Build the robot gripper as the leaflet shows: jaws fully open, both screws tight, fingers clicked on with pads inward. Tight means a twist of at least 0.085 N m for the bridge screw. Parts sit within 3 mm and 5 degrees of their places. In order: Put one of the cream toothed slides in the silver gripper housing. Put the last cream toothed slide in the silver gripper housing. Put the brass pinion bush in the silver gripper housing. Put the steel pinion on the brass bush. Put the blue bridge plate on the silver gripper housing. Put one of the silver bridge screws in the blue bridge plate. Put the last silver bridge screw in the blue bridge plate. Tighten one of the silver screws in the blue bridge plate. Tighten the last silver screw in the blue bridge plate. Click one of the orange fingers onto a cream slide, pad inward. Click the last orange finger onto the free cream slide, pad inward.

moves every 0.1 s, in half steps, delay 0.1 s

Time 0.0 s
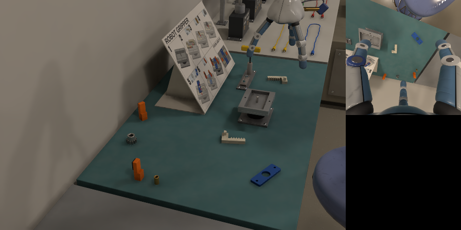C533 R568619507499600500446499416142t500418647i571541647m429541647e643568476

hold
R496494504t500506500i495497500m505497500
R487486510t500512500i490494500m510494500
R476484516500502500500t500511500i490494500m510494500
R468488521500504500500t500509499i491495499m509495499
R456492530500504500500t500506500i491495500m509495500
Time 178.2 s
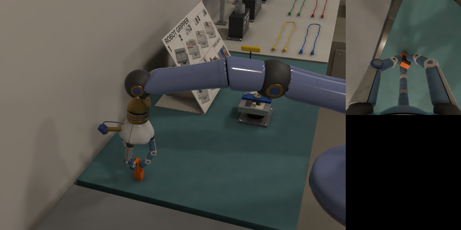C533 R468689482488599500539505592013t500488646i514508647m485508646e557624478

Ri481490488m520490488
Rt500512494
hold
hold
R504482499i481491489
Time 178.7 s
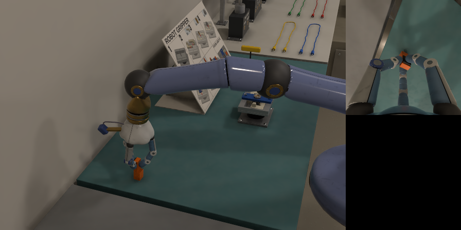C533 R468689482488599500539505592011t500489645i513507645m486507646e557624478

R510460501
R517436501
R525420505500498500500
R545412521502490499500
R565420541503480498500m520492489
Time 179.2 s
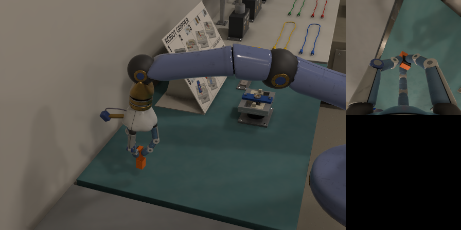C533 R473674483487599500537505593011t500489645i513507645m486507646e564610478

R581448562502468496500
R588476576502460496500
R591492584504456495500
R595498586504454495500
R593500585504454495500
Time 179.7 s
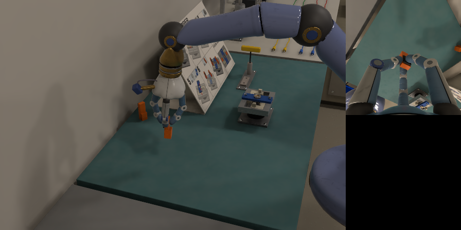C533 R496664502489599499504501600011t500490645i513507646m487508646e583588486

R592498586504456495500
R592498586502456496500
R592500586502454496500t500511494i480492489m520492488
R593500587502454496500
R592500586502456496500
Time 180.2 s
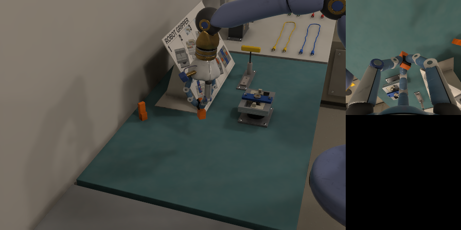C533 R521664525491600498462498593011t500490645i513507646m487508646e599579495

R591500584502456496500
R591498584502456496500
R592498586502454496500
R591500584501454497500
R591500584501456497500
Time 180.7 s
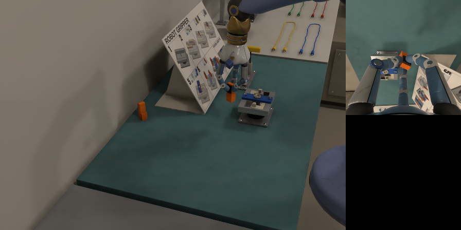C533 R546664548494600497427498568011t500490645i513507646m487508646e609575501

R587500582502458499500
R581502576502460499500
R568504563501466497500
R544512543501476497500i479493488m521492487
R524518522502488499500
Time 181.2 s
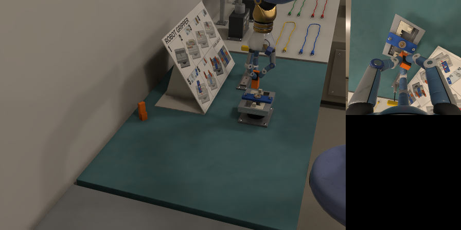C533 R567665568496600495408498538011t500490645i513507646m487508646e613576508

R510512508502494499500
hold
hold
hold
R500500500
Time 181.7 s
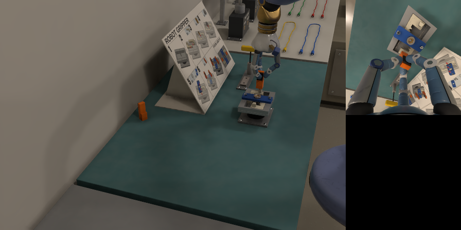C533 R569667570496600496406498534011t500490645i513508646m487508646e613577509

hold
R503500501499502498500
R503502501t500510495m522493487
R503506501497500499500
R500506500
R500506500
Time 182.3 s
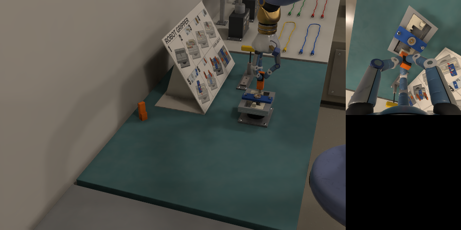C533 R570668570497600494406499535011t500490645i513508646m487508646e613577510

R500506500
R500506500
R500508500
R500510500
R500510500
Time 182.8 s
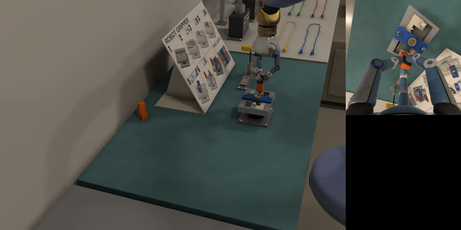C533 R570671570497600494406499535011t500490645i513508646m487508646e612577510

R500510500
R500508500
R500506500
R500504500t500509496
R500504500
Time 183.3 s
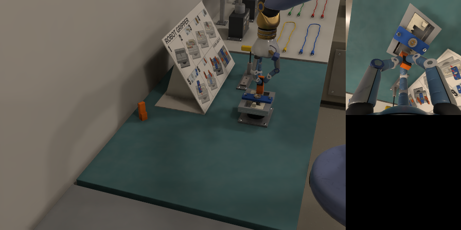C533 R570672570497600494406499535011t500490645i513508646m487508646e612578511

R500506500
hold
R497506499
R497508499
R500500500
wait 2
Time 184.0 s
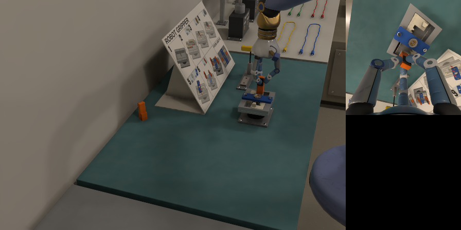C533 R570672570497600494406499535011t500490645i513508646m487508645e612578511

hold
hold
Rt500508495i478494488m522493487
R498500501
R497498499
R497496499
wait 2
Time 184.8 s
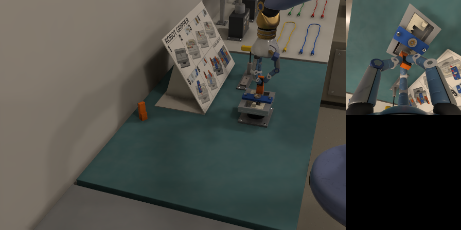C533 R570672570497600494406499535012t500489645i514508646m486508646e612578511

Rt500506497i484494491m516494491
Rt500502499i494498497m506498497
Rt500499500i501500500m499500500
Rt500499500i501501500m499501500
R500498500t500498500i501501500m499501500
Rt500498500i501501500m499501500
Rt500492500i505503500m496503500
Rt500488501i509505500m491506500
Rt500488501i507504500m492505500
Rm496502500
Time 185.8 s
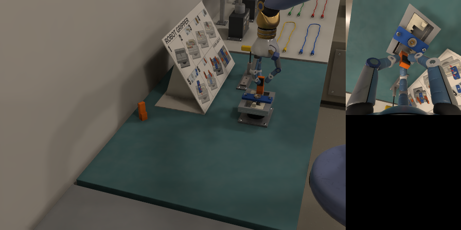C533 R570672570497600494406499535030t500479646i520512646m479512646e612578511

hold
hold
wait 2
R500494500
R501476502
R494458502500502500500
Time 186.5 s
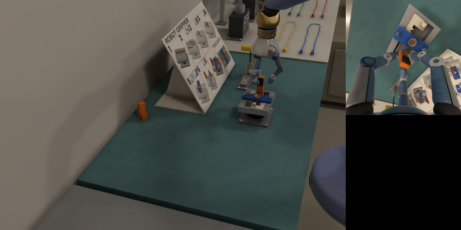C533 R570671570497600494406499535037t500474646i523513646m477514646e612577510

R459454496502514503500
R420462488505528508500
R394480483507536510500
R384494483506540513500
R381500482504542514500
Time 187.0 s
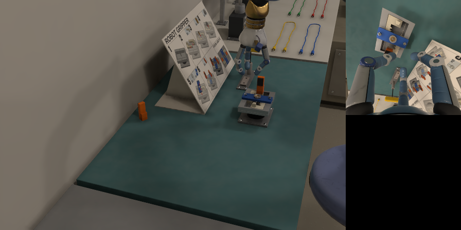C533 R551662568491600499416493554037t500474646i523513646m477513646e606579508

R380500480504542517500
R380500480504540517500
R380502480502540518500
R378502482502540518500
R378502482500540519500
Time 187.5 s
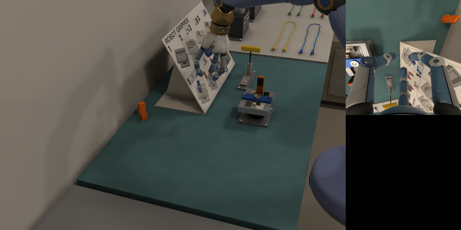C533 R518662563479597507445482581037t500474646i523513646m477513646e591587507

R378502482500540522500
R378502482500540522500
R382512484499536520500
R388528489499532520500
R407556501498522516500
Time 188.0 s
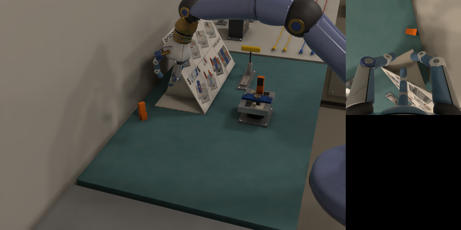C533 R485663558467593515481478596037t500474646i523513646m477513646e573603507

R434576509499512510500
R458572513
R476554511
R491528508
R498510504
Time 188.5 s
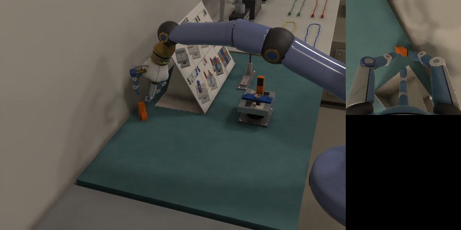C533 R471679560464592517490478597037t500474646i523513646m477513646e565618510

hold
hold
R496512505500502500500
R491526508498504501500
R488534510498504501500
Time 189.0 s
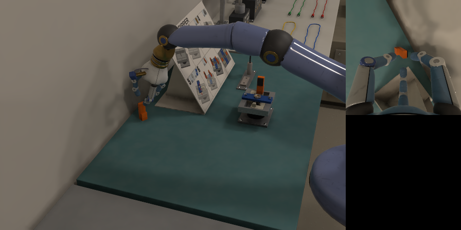C533 R471682560464591518491478597037t500474646i523513646m477513646e564621511

R487532509
R489528505
R492520503
R497508502
R499502503
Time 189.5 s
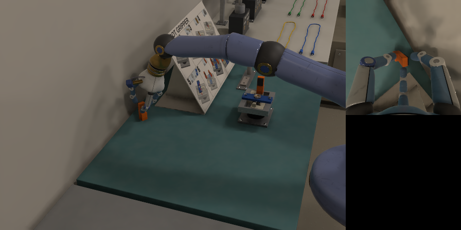C533 R468689562464591518493478597037t500474646i523513646m477513646e562628513

hold
hold
Rt500502500i498499500m501499500
Rt500504500i496498500m503498500
Rt500504500
Rt500504500i496498500m503498500
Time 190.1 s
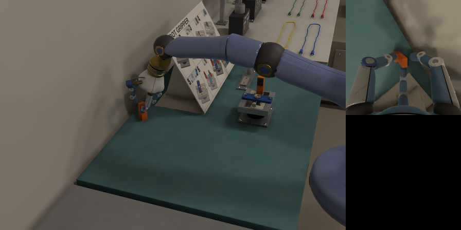C533 R468689562463591518493478597031t500477646i520512646m479512646e562628513

Rt500504500i496498500m503498500
Rt500504500i496498500m503498500
Rt500504500i496498500m503498500
Rt500504500i496498500m503498500
Rt500504500i496497500m503498500
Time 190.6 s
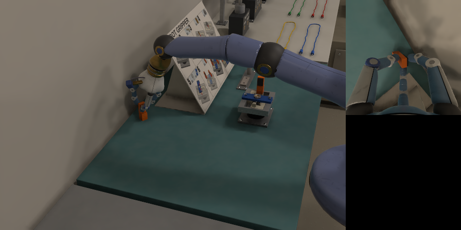C533 R468689562463591518493478597021t500482647i516510647m483510646e562628513

Rt500499500i501500500m503498501
Rm503498501
Rm504498500
Rm505497500
Rm505497500
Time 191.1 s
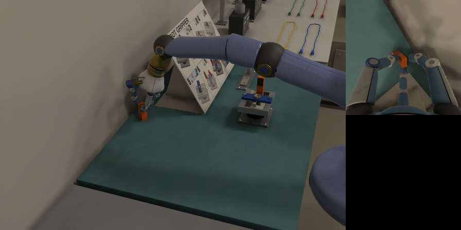C533 R468689562463591518493478597019t500481647i517510647m487507647e562628513

Rm505497500
Rm506497500
Rm506497499
Rt500502499i497498499m504498498
Rt500506498i492495496m507496495
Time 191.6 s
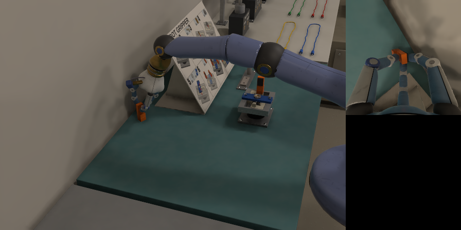C533 R468689562463591518493478597014t500481647i517510647m494503647e562628513

Rt500508497i490494495m508496494
Rt500509497i490494495m508495494
Rt500509495i490493494m509494493
Rt500510495i489493494m510494493
hold
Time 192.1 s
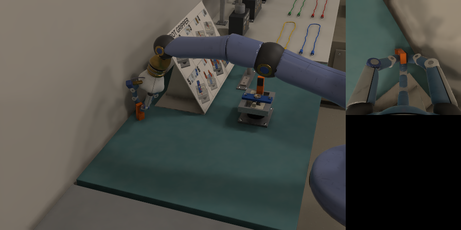C533 R468689562463591518493478597008t500484646i513508645m497502644e562628513

Rt500510495i489493494m510494493
R500496500t500511495i488492494m511494493
R505482497m511493492
R513462494i488492493
R521436491t500512494i488491493m512493492
R530418488500502500500
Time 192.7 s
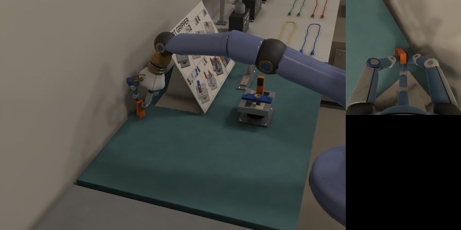C533 R470683561463591518493478597007t500484646i512508645m497502644e565620511

R556414483497510499500t500513493i486490492m513492491
R583420481494518499500t500514493i485490491m514492490
R606446483492526498500
R619474485489534498500
R626492485488540496500
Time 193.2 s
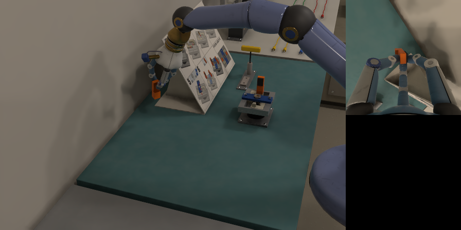C533 R490665557465592520508482598007t500484646i512508645m497502644e581592500

R629498485489542498500
R629498485491540497500
R629498485491540497500
R627500486491542497500
R627500486492542498500t500515492i486489491m513492490
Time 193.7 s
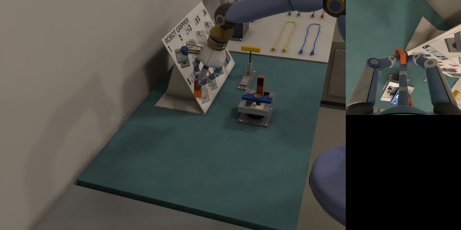C533 R525664553473594523544491590007t500484646i512508645m497502644e603576490

R627500486492542498500
R624500486493540497500
R612502489494538499500
R594504491496532498500
R564512496496522498500
